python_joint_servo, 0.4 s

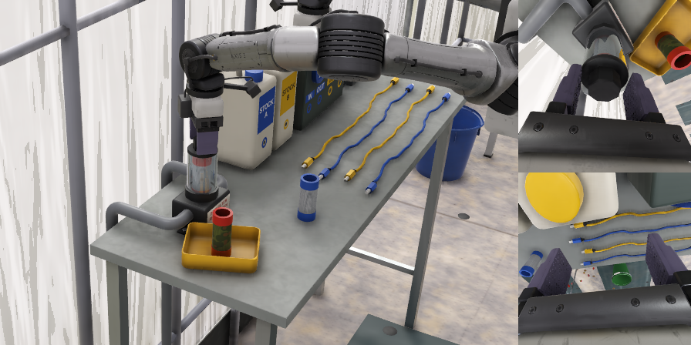R joints 91 7 -83 85 -90 98 -102, 514 59 228, 0 0 -100, 0 -100 0, 94. L joints -56 125 37 86 112 -69 -119, 545 466 178, 0 0 -100, -69 73 0, 54. Torso joints 341. Camera -204 1739 948, 38 -78 -49, -88 -47 5
right.servo_j([1.583, 0.123, -1.440, 1.480, -1.570, 1.703, -1.784])
right.gripper.move(0.094)
left.servo_j([-0.973, 2.175, 0.644, 1.501, 1.952, -1.201, -2.077])
left.gripper.move(0.054)
torso.move(0.341)

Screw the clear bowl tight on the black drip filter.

left.servo_j([-0.857, 2.160, 0.617, 1.535, 1.974, -1.276, -1.850])
left.gripper.move(0.094)
